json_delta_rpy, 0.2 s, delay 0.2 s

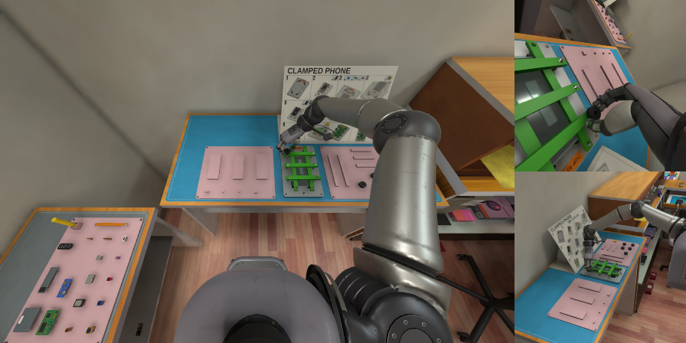R 544 -122 58, 1 -1 -100, -29 96 -1, 23, tips 13 22 105, 20 57 106, 5 57 105, -8 34 55. Base. Head 0 59. Camera 119 -2 602, 51 0 -86, 0 -100 0

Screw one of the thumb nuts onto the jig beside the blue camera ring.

{"arm": {"position": {"x": -0.3, "y": -0.1, "z": 0.2}, "grip": 0.07, "thumb": {"thumb_x": 0.2, "thumb_y": -2.2, "thumb_z": -0.7}, "index": {"index_x": 0.2, "index_y": -0.2, "index_z": -0.6}, "middle": {"middle_x": -1.0, "middle_y": 2.2, "middle_z": 0.1}}}
